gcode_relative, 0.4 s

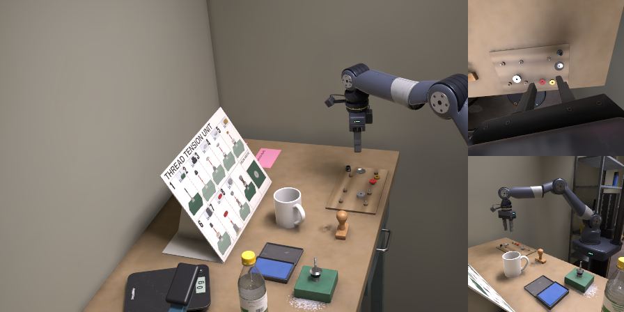R 615 -262 135, -1 0 -100, 34 -94 -1, 42. Camera 19 1376 1103, 47 -73 -49, -87 -49 -10

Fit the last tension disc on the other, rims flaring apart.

G91 G1 X5.0 Y-38.1 Z-61.6
